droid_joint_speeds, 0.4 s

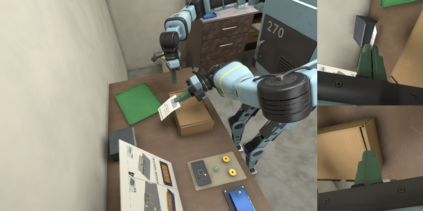R joints 82 35 -84 88 85 -73 51, 495 -135 937, 0 26 -97, 0 -97 -26, 0. L joints 90 14 -116 104 10 -85 25, 522 30 966, 90 2 -44, -44 0 -90, 0. Torso joints 512. Base. Camera 643 529 1505, -5 -67 -74, -97 19 -11

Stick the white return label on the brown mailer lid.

[0.00, 0.00, 0.00, 0.00, 0.00, 0.00, 0.00, 1.00, -0.16, -0.27, -0.05, 0.41, -0.11, -0.73, 0.17, 1.00, -0.001, 0.000, 0.000, 0.000]
